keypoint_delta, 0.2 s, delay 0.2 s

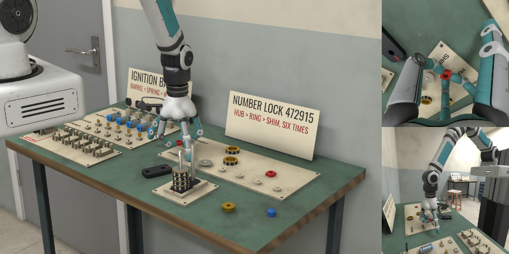R -42 569 1366, 0 100 0, 82 0 57, 18, tips 0 -16 132, 99 -32 140, 10 15 132, -10 14 132, -100 -33 139. Base. Camera 593, -1 35 94, 100 1 0

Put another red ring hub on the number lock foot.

R501424472513500508488500492t500503498i497501502m498496498r501498499l506502503 B500500500
